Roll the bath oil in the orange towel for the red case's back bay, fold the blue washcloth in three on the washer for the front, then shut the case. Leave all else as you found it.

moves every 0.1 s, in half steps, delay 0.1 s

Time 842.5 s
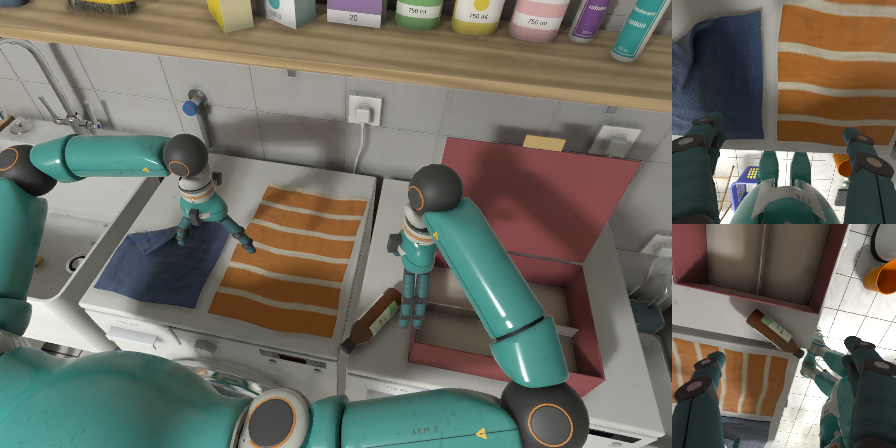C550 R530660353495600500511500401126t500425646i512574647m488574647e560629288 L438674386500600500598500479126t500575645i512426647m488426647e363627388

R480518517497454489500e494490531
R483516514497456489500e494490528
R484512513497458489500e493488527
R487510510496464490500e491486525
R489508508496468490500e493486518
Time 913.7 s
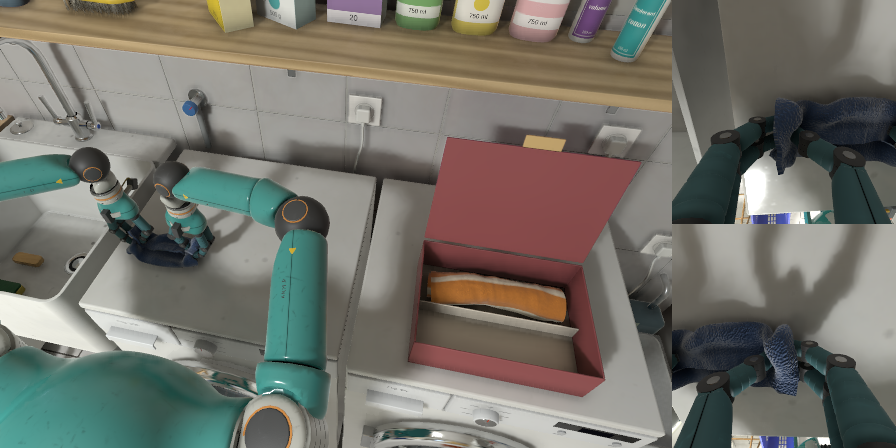C550 R415701402493600502597507476006t500483644i512508646m488506646e486636367 L379702410507600499597493476005t500512644i512492646m488489646e314633368

hold
R506480497499498496500 L506482494500498506500
R511460492497496489500 L514460486501498510500
R520440486497496486500 L524442479503496514500
R530430479496494484500 L533432471503492517500
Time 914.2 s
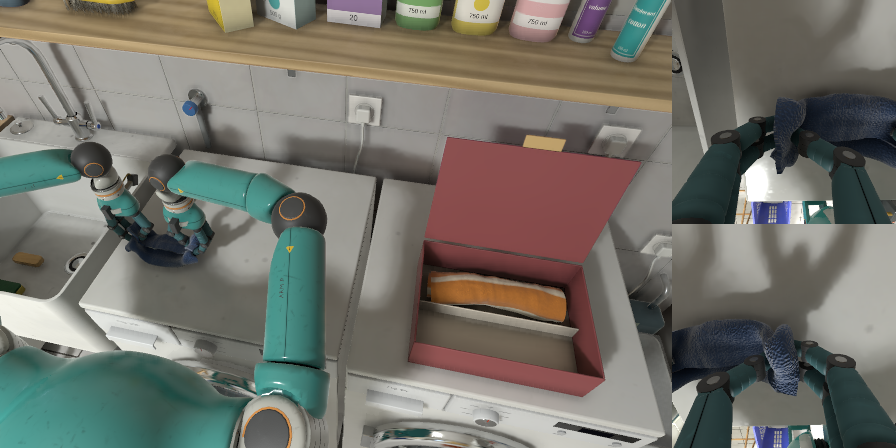C550 R417695401499600501598502478006t500484644i512508646m488506646e485633366 L381696408502600499597498478004t500512644i512491646m488489646e316632369

R547428471497488486500 L544430457503490514500
R561432462497486491500 L556434445503486509500
R570438454499484496500 L566440438501484504500
R574442453499482499500 L571444433499482501500e551460517
R573446454499482499500 L571446430497482500500e554458515
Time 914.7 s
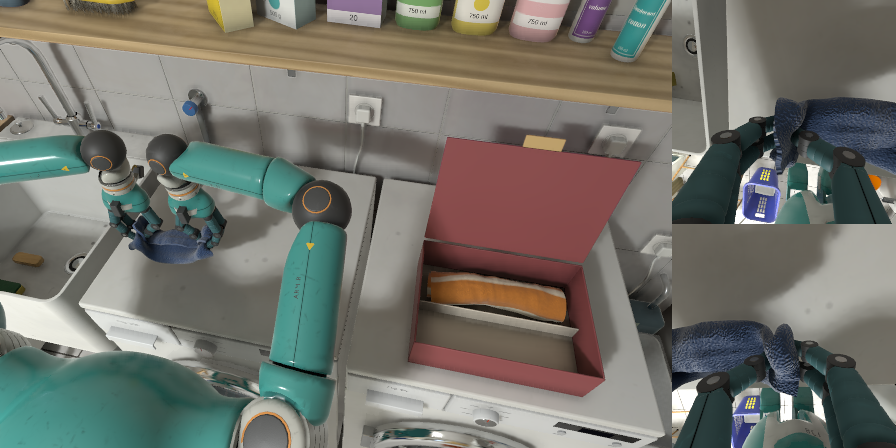C550 R432677391507600500599493490006t500484643i512508646m488506646e495622361 L395678395493600501599507489004t500511644i512492646m488489646e326624374

R567450457499484499500 L568448433500484500500e556458512
R551464467499488499500 L553462448500486500500
R534474478499492499500 L536472465499490499500
R517488489 L517486483
hold
